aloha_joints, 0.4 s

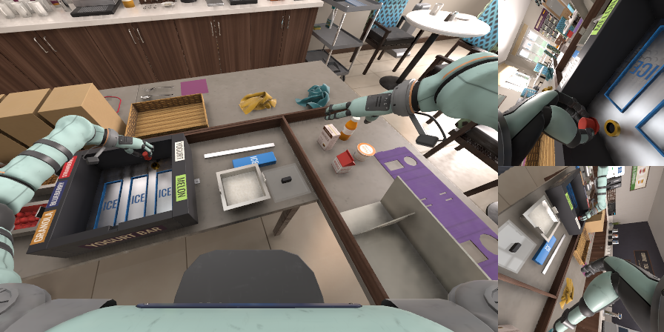R joints 43 90 -25 125 105 -55 -25, 471 -260 314, 56 -12 -82, 21 98 0, 81, tips 13 -10 103, 18 89 104, 3 90 105. L joints 38 65 -33 67 129 -74 -63, 528 412 86, 17 4 -98, -31 95 -2, 17, tips 13 -25 104, 20 -53 105, 5 -54 105. Torso joints 264. Base. Head 0 50. Camera 122 1 607, 56 0 -83, 0 -100 0
[0.662, 1.129, -0.578, 1.176, 2.254, -1.297, -1.106, 0.21, 0.013, -0.025, 0.104, 0.020, -0.053, 0.105, 0.005, -0.054, 0.105, 0.749, 1.562, -0.442, 2.174, 1.840, -0.965, -0.445, 1.00, 0.013, -0.010, 0.103, 0.018, 0.089, 0.104, 0.003, 0.090, 0.105, 0.264, 0.000, 0.000, 0.000, 0.000, 0.874]

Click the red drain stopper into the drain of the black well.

[0.653, 1.063, -0.578, 1.094, 2.250, -1.321, -1.201, 0.02, 0.013, -0.028, 0.103, 0.020, -0.052, 0.105, 0.005, -0.052, 0.104, 0.748, 1.563, -0.441, 2.175, 1.840, -0.965, -0.444, 1.00, 0.013, -0.010, 0.103, 0.018, 0.089, 0.104, 0.003, 0.090, 0.105, 0.264, 0.000, 0.000, 0.000, -0.002, 0.873]
